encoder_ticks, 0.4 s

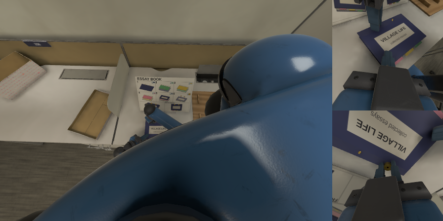R joints -21 -8 101 0 -93 -163, 363 -105 790, 0 0 -100, -8 100 0, 21. L joints -11 -23 95 60 -63 -94, 292 0 792, 14 -81 -56, -99 -17 -1, 0. Torso joints 733. Base. Head -34 66. Camera 78 -33 1635, 33 -22 -92, -56 -83 0
1803,1954,3201,2046,991,191,21,1925,1785,3135,2728,1329,978,0,733,0,0,2048,1661,2804

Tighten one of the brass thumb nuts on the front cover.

1801,1956,3199,2045,989,653,0,1922,1787,3129,2723,1332,982,0,733,0,0,2048,1663,2804
